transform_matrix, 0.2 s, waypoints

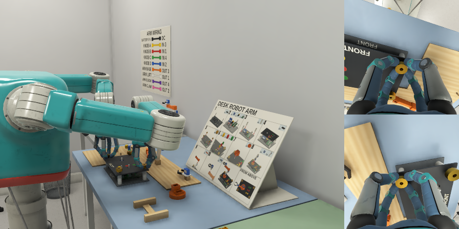R 391 -74 58, 0 0 -100, -55 84 0, 19, tips 0 -16 122, 16 0 123, 0 16 122, -17 0 122. L 301 100 57, 0 0 -100, -87 49 0, 18, tips 0 15 123, 16 0 123, 0 -16 123, -16 0 123. Base. Camera 5 -1112 450, 42 89 -19, 90 -43 -1
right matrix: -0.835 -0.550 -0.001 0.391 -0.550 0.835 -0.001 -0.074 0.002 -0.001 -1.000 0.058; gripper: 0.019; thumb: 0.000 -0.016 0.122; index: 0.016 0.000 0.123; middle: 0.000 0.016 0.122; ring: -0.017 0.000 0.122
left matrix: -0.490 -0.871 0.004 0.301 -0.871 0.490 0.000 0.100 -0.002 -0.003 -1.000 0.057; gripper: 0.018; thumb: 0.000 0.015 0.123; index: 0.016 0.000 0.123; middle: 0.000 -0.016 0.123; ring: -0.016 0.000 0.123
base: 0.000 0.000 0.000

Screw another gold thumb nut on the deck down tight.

right matrix: -0.651 -0.759 -0.002 0.391 -0.759 0.651 -0.002 -0.074 0.002 0.000 -1.000 0.057; gripper: 0.024; thumb: 0.000 -0.019 0.122; index: 0.019 0.000 0.123; middle: 0.000 0.019 0.122; ring: -0.020 0.000 0.122
left matrix: -0.231 -0.973 0.003 0.302 -0.973 0.231 0.001 0.100 -0.002 -0.002 -1.000 0.056; gripper: 0.023; thumb: 0.000 0.018 0.123; index: 0.019 0.000 0.123; middle: 0.000 -0.019 0.123; ring: -0.019 0.000 0.123
